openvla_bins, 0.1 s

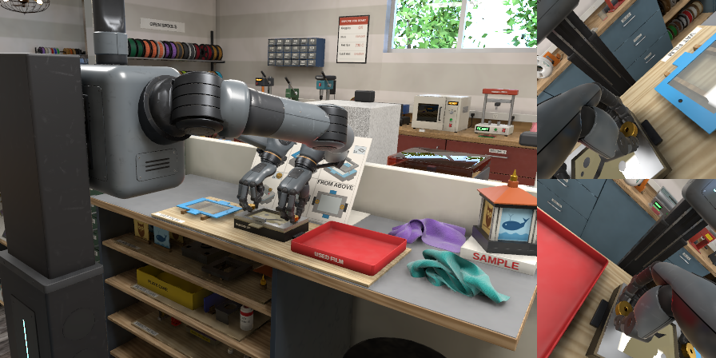R 73 104 1268, -5 97 24, -65 15 -74, 18, tips 18 30 123, 25 65 125, 6 64 124, -13 41 58. L -52 80 1360, -3 97 25, 71 -15 69, 18, tips 17 -30 123, 25 -65 125, 6 -63 124, -13 -41 58. Base. Camera 473, 2 -97 -24

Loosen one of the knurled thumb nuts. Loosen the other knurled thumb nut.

127 129 128 130 88 118 10 128 128 128 128 128 128 128 128 128 128 128 128 128 128 128 129 86 118 9 128 128 128 128 128 128 128 128 128 128 128 128 128 128 128
